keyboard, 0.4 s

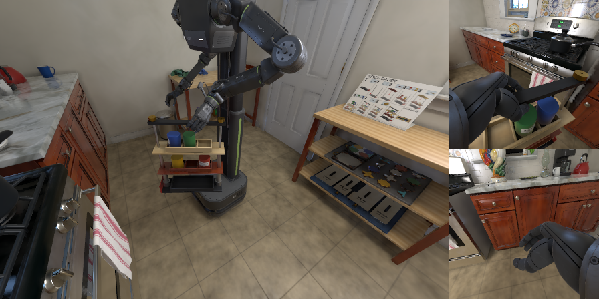R -384 456 1159, 3 71 -70, -100 0 -5, 24, tips 13 21 104, 18 58 106, 3 58 105, -11 58 103, -23 60 91. L -147 334 627, -71 71 1, 1 -1 100, 2, tips 10 -34 101, 16 -56 104, 3 -41 102, -10 -47 102, -23 -70 92. Base. Camera 1319, 1 60 80, 100 -1 0

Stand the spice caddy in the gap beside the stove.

L> x2 B 7 -6 0.4
